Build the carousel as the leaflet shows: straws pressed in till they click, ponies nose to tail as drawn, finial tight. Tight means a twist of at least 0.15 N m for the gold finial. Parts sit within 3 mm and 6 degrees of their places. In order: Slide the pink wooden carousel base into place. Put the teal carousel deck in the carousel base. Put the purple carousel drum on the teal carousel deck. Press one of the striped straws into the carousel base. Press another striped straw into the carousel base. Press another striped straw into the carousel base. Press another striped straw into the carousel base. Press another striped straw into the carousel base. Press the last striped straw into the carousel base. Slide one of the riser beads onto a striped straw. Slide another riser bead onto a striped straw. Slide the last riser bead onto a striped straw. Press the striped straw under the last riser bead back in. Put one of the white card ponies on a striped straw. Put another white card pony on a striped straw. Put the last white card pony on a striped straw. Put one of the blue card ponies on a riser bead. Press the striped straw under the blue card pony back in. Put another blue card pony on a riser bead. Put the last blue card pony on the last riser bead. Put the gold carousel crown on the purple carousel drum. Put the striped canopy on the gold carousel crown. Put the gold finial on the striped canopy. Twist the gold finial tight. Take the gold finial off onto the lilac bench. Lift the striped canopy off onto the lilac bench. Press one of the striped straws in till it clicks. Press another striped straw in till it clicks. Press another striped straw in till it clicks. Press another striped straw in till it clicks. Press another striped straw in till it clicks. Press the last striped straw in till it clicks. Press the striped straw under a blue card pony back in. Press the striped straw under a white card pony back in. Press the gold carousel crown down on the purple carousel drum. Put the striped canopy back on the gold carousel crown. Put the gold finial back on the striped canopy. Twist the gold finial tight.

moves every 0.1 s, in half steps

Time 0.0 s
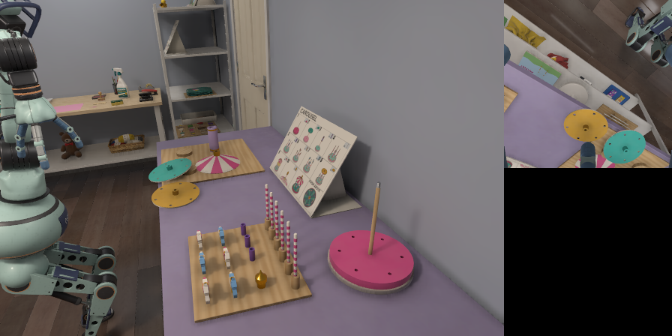C525 R362574452500600500460500592142t500418647i571541647m429541647e308514520

hold
R500496500
R500486500e497486499
R500474500e497472499
R500462500e497462497
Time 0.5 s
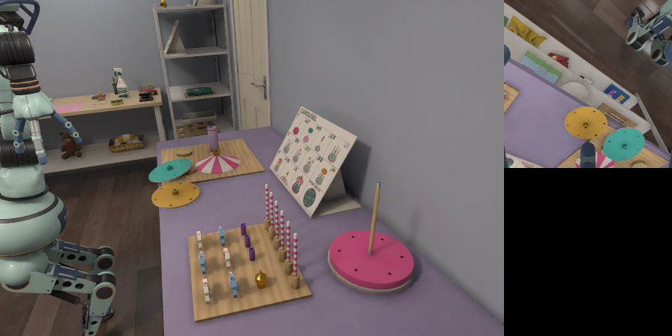C525 R361570452500600500460500591142t500418647i571541647m429541647e307512520

R500454500e497460497
R500448500e497460497
R503456501e499460498
R503458501e499460498
R500458500e499460498
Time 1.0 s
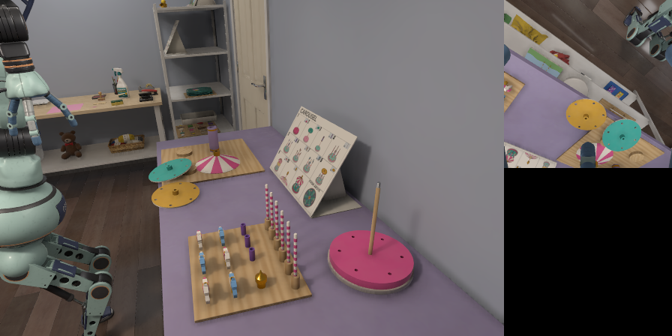C525 R362557452500600500460500592142t500418647i571541647m429541647e307501519

R500460500e497458499
R500458500e497456499
R500458500e497456499
R500458500e497456499
R500460500e497454499
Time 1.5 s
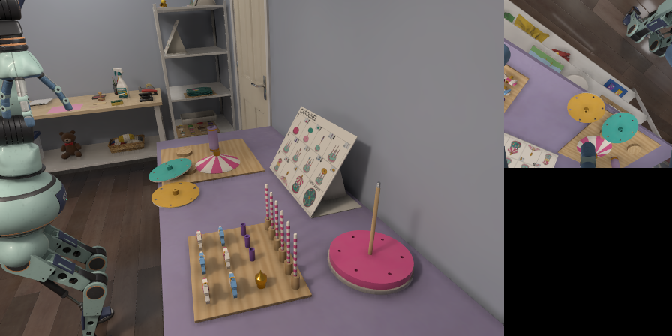C525 R362545452500600500460500591142t500418647i571541647m429541647e307489519

R500458500e497452499
R502460499e497452499
R502464499e497450499
R500474500e497450499
R498488501e498468501
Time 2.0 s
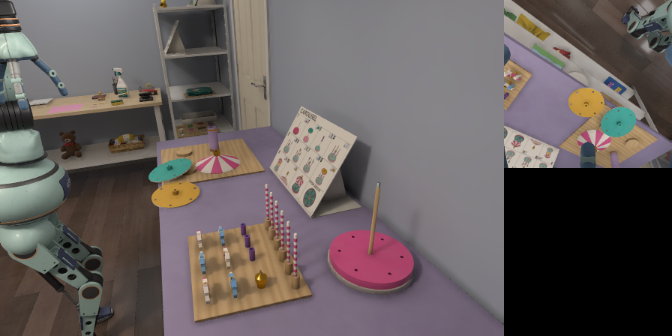C525 R362536452500600500460500592142t500418647i571541647m429541647e306476519

hold
hold
hold
hold
hold
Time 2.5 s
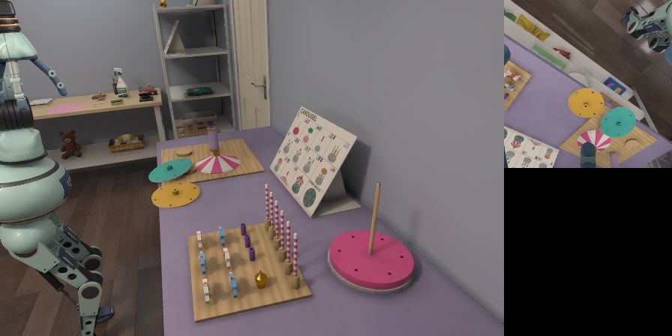C525 R361536452500600500460500591142t500418647i571541647m429541647e306475519

hold
B501498500
B501496500
B502493500
B503491501
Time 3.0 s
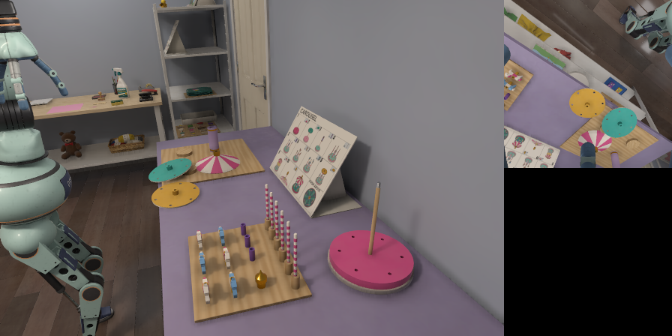C525 R362536451500600500460500591142t500418647i571541647m429541647e307475517

B503489501
B504487501
B504485501
B505483501
B506481501
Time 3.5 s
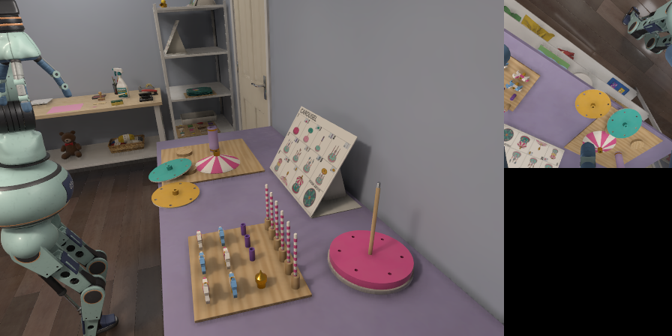C525 R368536444500600500459500591142t500418647i571541647m429541647e312475512

B506479501
B506477501
B507475502
B508474502
B509473502
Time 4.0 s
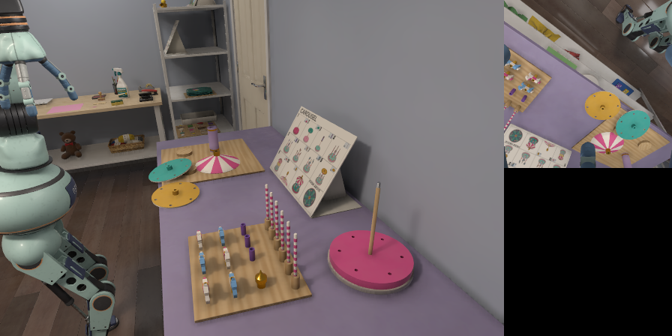C525 R378536434500600500459500591142t500418647i571541647m429541647e320475502

B509470501
B509468502
B509468502
B510467502
B511465502
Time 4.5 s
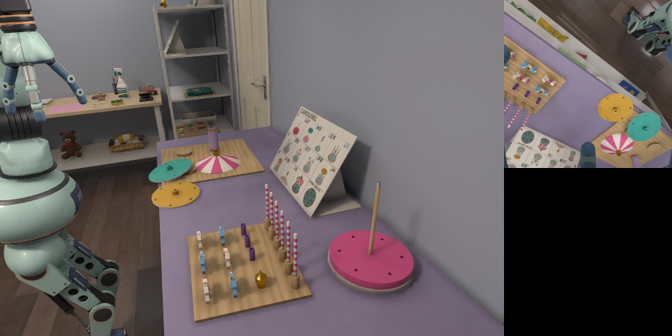C525 R390536421500600500458500591142t500418647i571541647m429541647e332475488

B511463502
B511463502
B511462502
B511462503
B511461503
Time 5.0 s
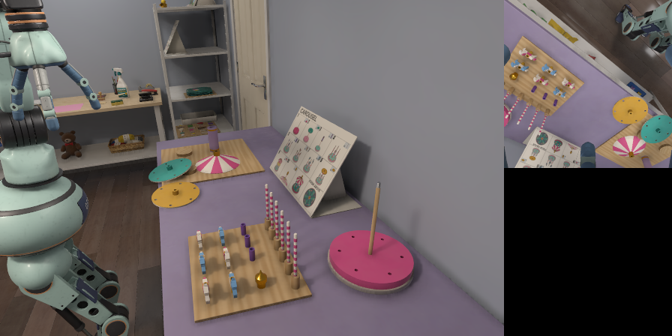C525 R405536406500600500457500590142t500418647i571541647m429541647e346475472

B512460502
B512460502
B512460503
B512460503
B512460502
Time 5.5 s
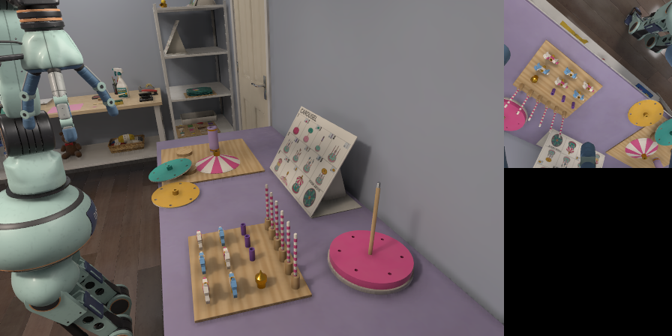C525 R419536391500600500456500590142t500418647i571541647m429541647e361475456

B512459502
B512459502
B512460503
B512460503
B512461502
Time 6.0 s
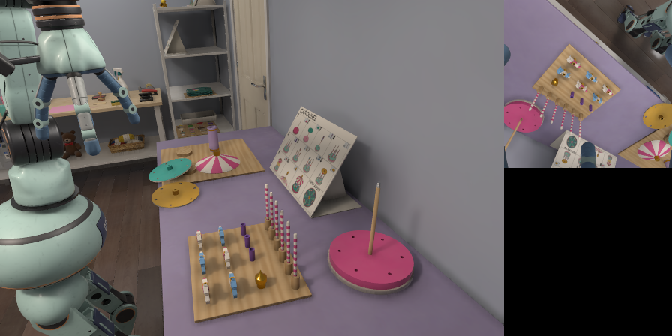C525 R437536373500600500456500590142t500418647i571541647m429541647e377475439

B511462502
B511462502
B511463502
B511464502
B510465503
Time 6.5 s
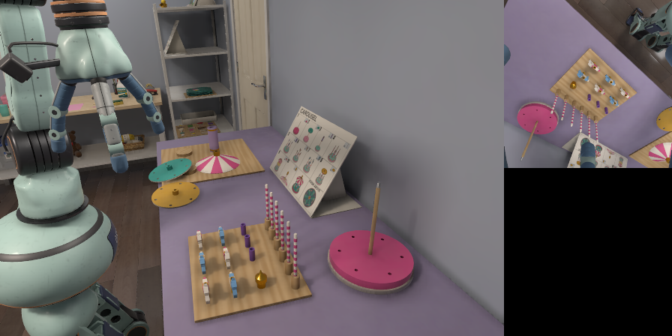C525 R452536358500600500455500589142t500418647i571541647m429541647e391475423

B510466502
B509468502
B509469502
B509470502
B509472502
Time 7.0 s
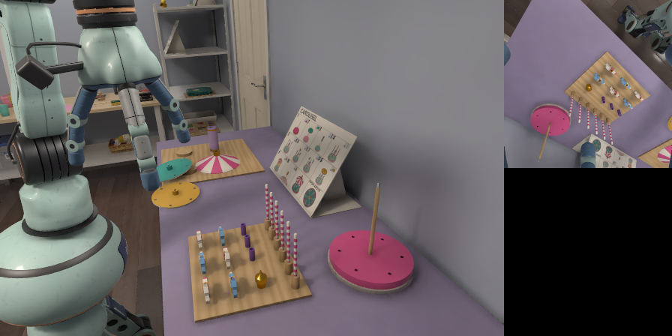C525 R465536346500600500454500589142t500418647i571541647m429541647e404475410

B508474501
B507476501
B506477501
B506479502
B506481501
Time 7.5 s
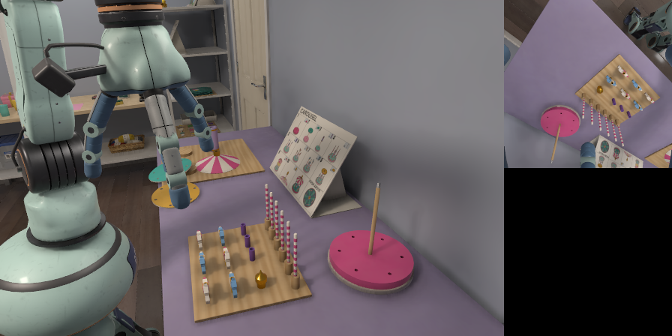C525 R474536336500600500454500589142t500418647i571541647m429541647e413475400

B505483501
B504485501
B504487501
B503489501
B502492501
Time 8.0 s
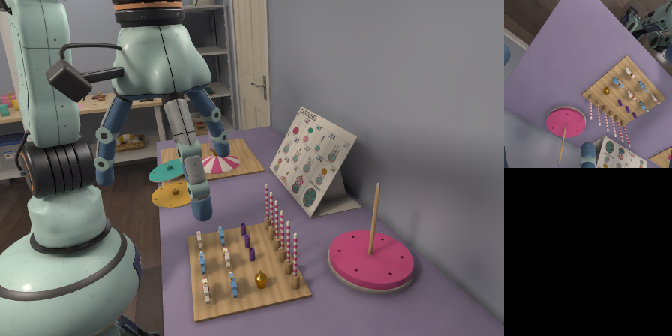C525 R480536331500600500453500588142t500418647i571541647m429541647e419475395

B502494500
B502496500
hold
hold
hold
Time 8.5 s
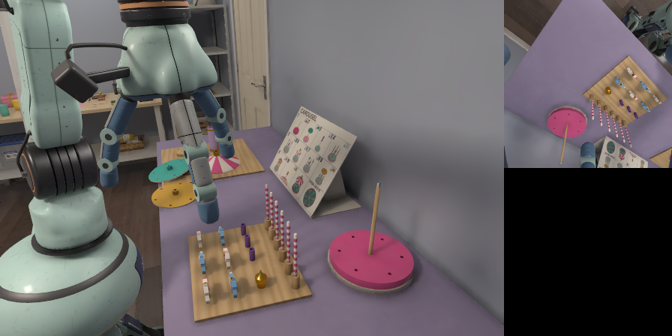C525 R481536331500600500453500588142t500418647i571541647m429541647e420475393

hold
hold
R509504507500504500500t500502500i498499500m502499500
R518510518500510500500t500512500i490494500m510494500
R534518536500522500500i490494500m510494500
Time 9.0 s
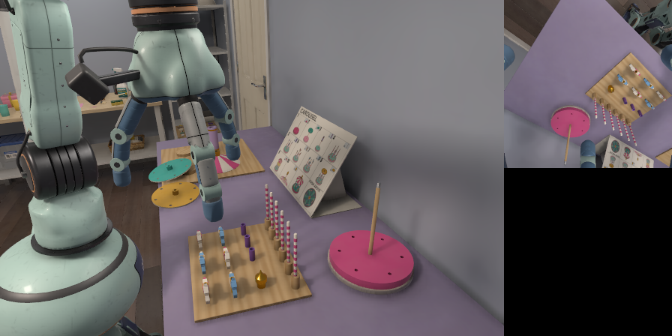C525 R483538333500600500458500591134t500425647i565537647m435537647e421475394

R551524551501532497500t500510500i491495500m509495500
R568532565500544496500t500507499i491495499m509495499
R577538577501556497500t500506500i491495500m509495500
R581540582503564497500t500505500i491495500m509495500
R586542584502570495500t500506500i490494500m510494500
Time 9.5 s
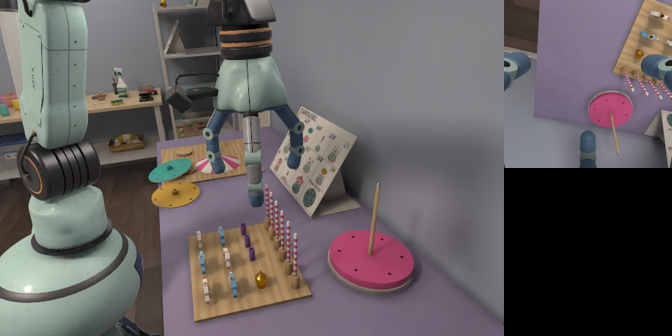C525 R503547353502600500506500600106t500436647i552530647m448530647e426476397

R586542584502572495500t500507500i490494500m510494500
R587542586504574494500t500508500i490494500m510494500
R586542584506576493500t500508500i490494500m510494500
R586542584507578495500t500508500i490494500m510494500
R588540583507580495500t500508500i489494500m511494500
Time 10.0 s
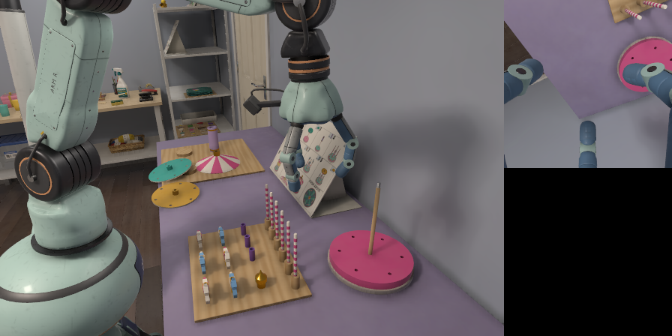C525 R526558376506600500569496572076t500448647i537521647m463521647e438481399

R589542585507580495500t500508500i489494500m511494500
R589542585509578494500t500511500i489494500m511494500
R586540584509576494500t500512500i490494500m510494500
R586540584509574494500t500512500i495497500m505497500
R586540584509570494500t500512500i496498500m504498500
